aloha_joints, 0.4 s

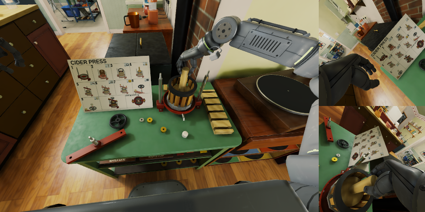R joints 105 52 -97 97 109 -57 -18, 547 -164 233, 3 -2 -100, 50 86 0, 24, tips 14 21 104, 18 57 105, 3 58 105, -10 52 102, -23 54 92. L joints 122 80 -92 101 95 -81 11, 481 399 342, 0 0 -100, -98 20 0, 20, tips 12 -23 105, 20 -55 106, 5 -56 105, -8 -33 56, -18 -33 50. Torso joints 616. Base. Head -6 52. Camera 129 -7 540, 62 -6 -78, -10 -99 0
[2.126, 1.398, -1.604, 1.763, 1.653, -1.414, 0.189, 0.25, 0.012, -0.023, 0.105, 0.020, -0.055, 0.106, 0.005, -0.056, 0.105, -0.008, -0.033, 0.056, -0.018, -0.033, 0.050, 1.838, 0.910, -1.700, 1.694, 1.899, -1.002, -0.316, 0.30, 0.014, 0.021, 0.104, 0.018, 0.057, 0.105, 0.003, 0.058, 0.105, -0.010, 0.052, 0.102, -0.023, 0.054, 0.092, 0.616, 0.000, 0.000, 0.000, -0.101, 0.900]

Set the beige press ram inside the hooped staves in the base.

[2.127, 1.399, -1.604, 1.763, 1.653, -1.415, 0.189, 0.25, 0.013, -0.023, 0.105, 0.020, -0.054, 0.106, 0.005, -0.056, 0.105, -0.009, -0.033, 0.056, -0.017, -0.033, 0.050, 1.761, 0.924, -1.748, 1.727, 1.839, -0.897, -0.322, 0.11, 0.014, 0.037, 0.100, 0.018, 0.047, 0.102, 0.004, 0.052, 0.103, -0.010, 0.052, 0.102, -0.023, 0.054, 0.092, 0.616, 0.000, 0.000, 0.000, -0.101, 0.900]
